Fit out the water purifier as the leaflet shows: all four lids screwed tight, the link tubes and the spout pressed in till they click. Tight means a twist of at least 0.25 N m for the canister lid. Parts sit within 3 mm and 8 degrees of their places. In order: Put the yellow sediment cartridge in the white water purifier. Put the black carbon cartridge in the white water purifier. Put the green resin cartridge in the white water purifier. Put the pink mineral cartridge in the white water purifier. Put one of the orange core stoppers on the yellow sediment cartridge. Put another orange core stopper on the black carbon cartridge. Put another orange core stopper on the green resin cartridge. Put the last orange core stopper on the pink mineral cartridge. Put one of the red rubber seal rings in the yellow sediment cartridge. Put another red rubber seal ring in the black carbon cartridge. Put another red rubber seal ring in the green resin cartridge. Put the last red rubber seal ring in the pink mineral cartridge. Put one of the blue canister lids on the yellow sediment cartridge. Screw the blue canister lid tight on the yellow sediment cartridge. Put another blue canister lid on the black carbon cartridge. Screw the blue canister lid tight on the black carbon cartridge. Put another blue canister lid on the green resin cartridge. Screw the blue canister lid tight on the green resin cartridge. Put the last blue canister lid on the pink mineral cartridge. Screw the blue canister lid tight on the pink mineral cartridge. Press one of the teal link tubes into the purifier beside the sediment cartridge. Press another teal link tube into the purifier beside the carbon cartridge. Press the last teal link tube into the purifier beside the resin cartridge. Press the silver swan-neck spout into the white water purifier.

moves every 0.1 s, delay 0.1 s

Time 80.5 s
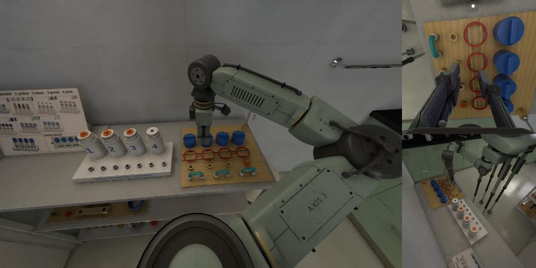C545 R500597342500600500501500600030e569555291 E495545

R551510494500496499500e519511461
R552511494500497499500e515507460
R551511495500498499500e511499459
R551511494500498500500e509504463
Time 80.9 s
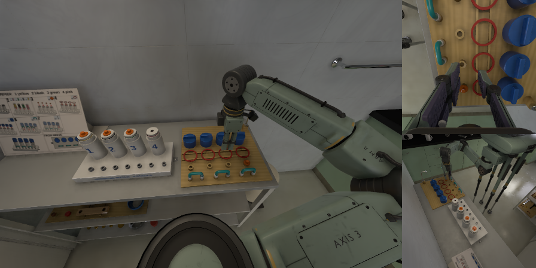C545 R522602340500600500495500600030e577558272 E495545

R550512494500497500500e508512469
R544516495e506514476
R532520497500499499500
R518520498500499499500
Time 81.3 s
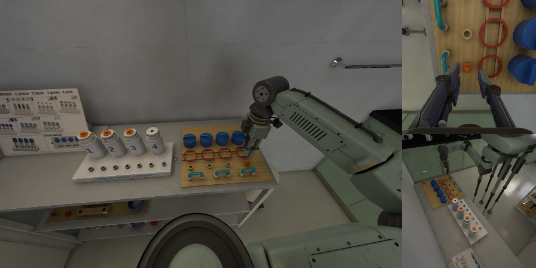C545 R541607338499600500492500600030e581562258 E495545

R506515499
R501510500
R500505500
R500502500
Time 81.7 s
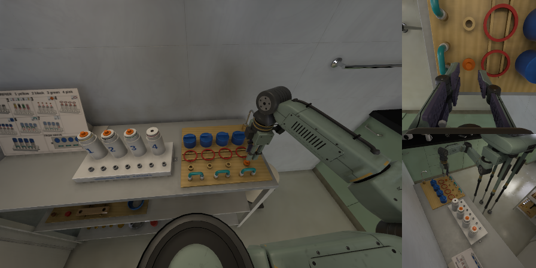C545 R546614337500600500491500600030e582567255 E495545

hold
hold
R500506500
R500512500
R501518500
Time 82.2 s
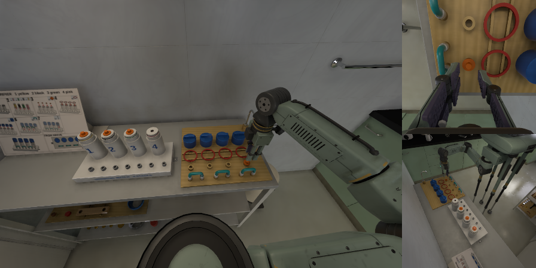C545 R546615337500600500491500600030e582567255 E495545

R501520500e501507498
R500519500
R500517500
R500512500
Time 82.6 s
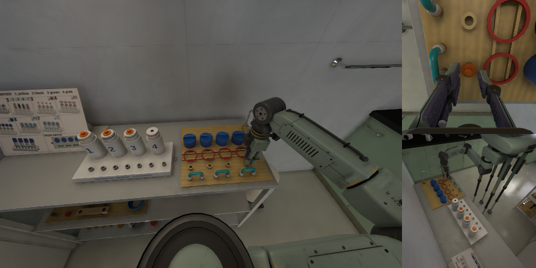C545 R546624337500600500491500600030e583571255 E495545

R500507500
R500503500
hold
hold
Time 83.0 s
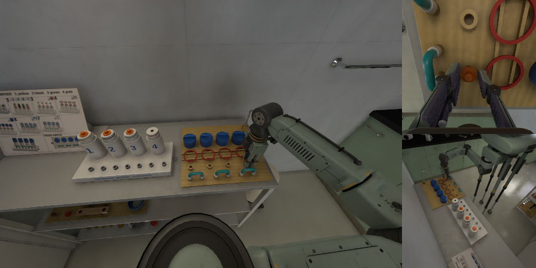C545 R546627337500600500491500600030e583573255 E495545

R500500500500500500470
hold
hold
hold
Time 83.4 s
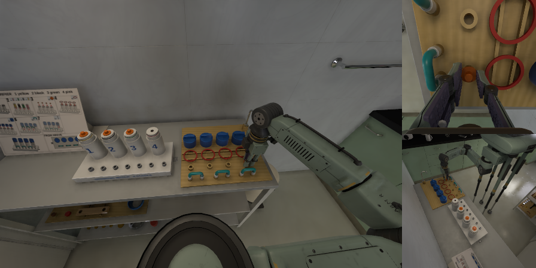C545 R546627337500600500491500600020e583573255 E495545

hold
hold
hold
hold
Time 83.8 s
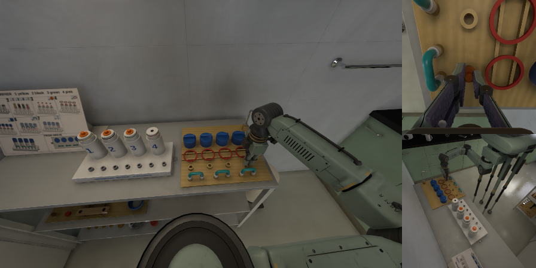C545 R546627337500600500491500600012e583573255 E495545

hold
hold
R500495500
R500488500
R500481500
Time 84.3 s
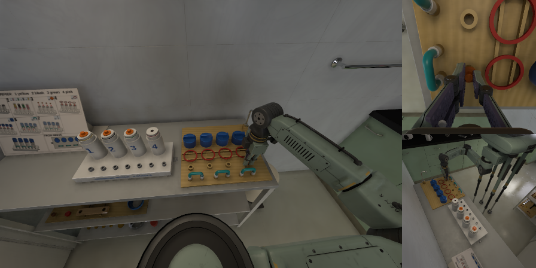C545 R546627337500600500491500600012e583573255 E495545

R498476500
R489471501e497481507
R478467503e495477515
R467470505e494480522
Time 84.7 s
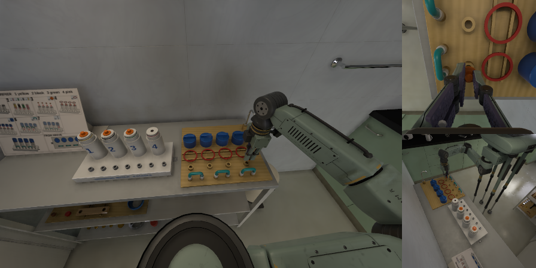C545 R544616337500600500491500600012e582567256 E495545

R459475507e492480527
R455479508e490481531
R453482507e488483533
R453482507e486483533
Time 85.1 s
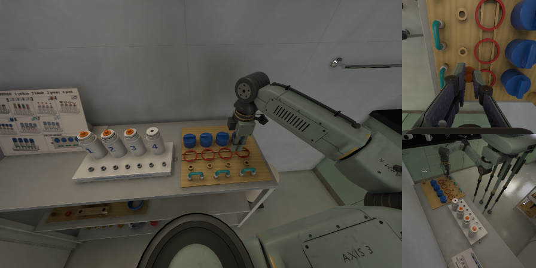C545 R529605340500600500491500600012e578558268 E495545

R452482508e483481534
R453482508e481481533
R453482507e478482533
R452482508e475481533
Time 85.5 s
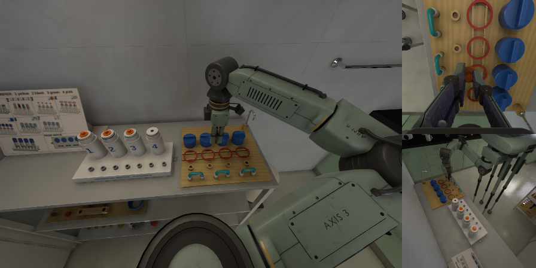C545 R506596343501600500491500600012e571550283 E495545

R453482508e474482531
R454482507e473492535
R454482507e471499538
R454483508e468494533
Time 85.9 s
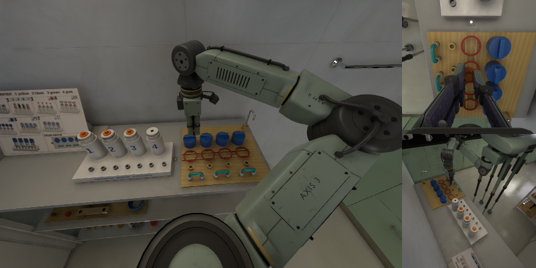C545 R487589346500600500491500600012e559543298 E495545

R452482508e462486529
R452482507e462493530
R452483507e461500531
R455487507
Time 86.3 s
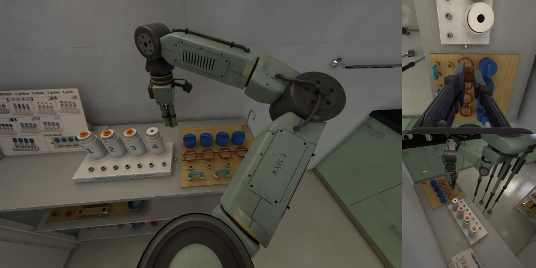C545 R464580350500600500491501600012e543539312 E495545

R459491507
R468499505
R477507504
R488511502
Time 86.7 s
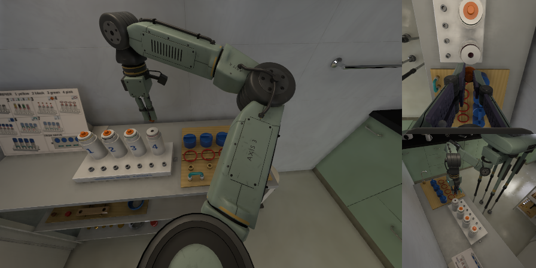C545 R446576353501600499491501600012e527538322 E495545

R497511500e500502501
R500507500e502500499
R501503500
hold
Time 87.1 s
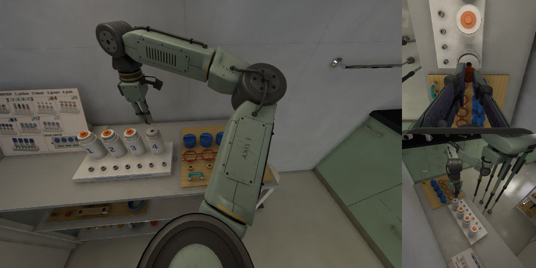C545 R443580353500600500491500600012e526539323 E495545

hold
hold
R500509500
R501519500
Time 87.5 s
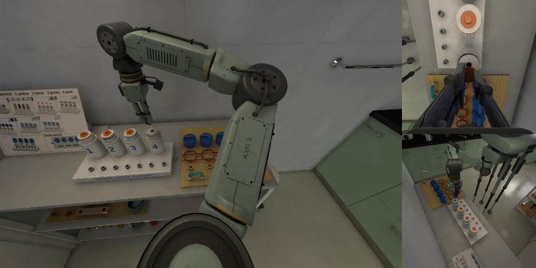C545 R443581353500600500491500600012e526539323 E495545

R501520500
R500516500
R500513500e502504501
R500511500e502502500
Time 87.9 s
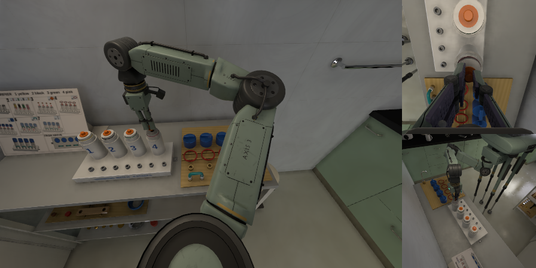C545 R443589353500600500491500600012e527543324 E495545

R500509500
R500506500
R500503500
hold
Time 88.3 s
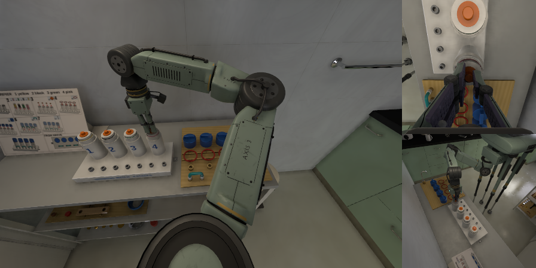C545 R443593353500600500491500600012e528545324 E495545

hold
R500501500500500500514
R500501500500500500513
hold
R500500500
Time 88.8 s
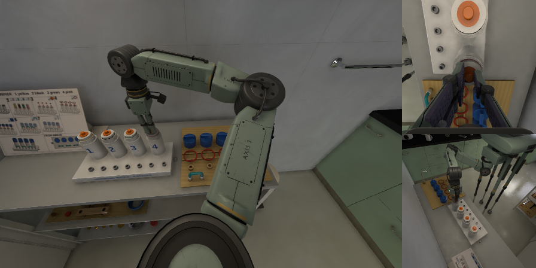C545 R443593353500600500491500600015e528545324 E495545

hold
hold
R500496500
R500488500
R504482500500501500540
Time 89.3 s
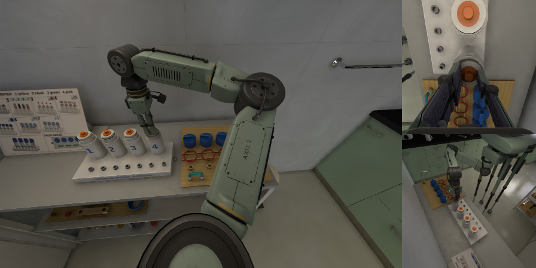C545 R443593353500600500491500600025e528545324 E495545

R510481498500504500540
R521489497500509500540e516491487
R532503496500514500540e527495482
R538516494500519500540e534505482
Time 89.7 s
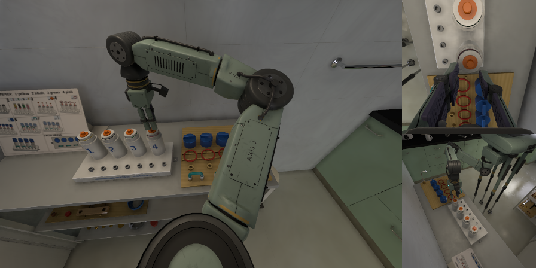C545 R448585352500600500498500600038e531541321 E495545

R539525494499522500500e535521487
R538530495499524500500e535524486
R536532496500525500500
R535532495500523499500
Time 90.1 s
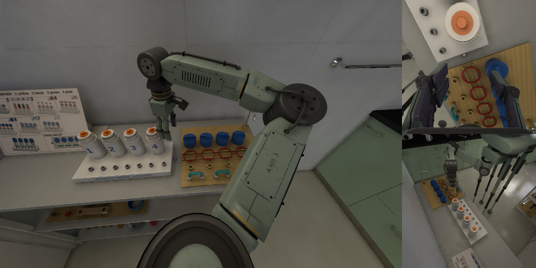C545 R465595350499600500531500595073e547548314 E495545

R533533495499521499500
R525531496500517500500e520510483
R517529497500512500500e514508488
R509523498500507500500
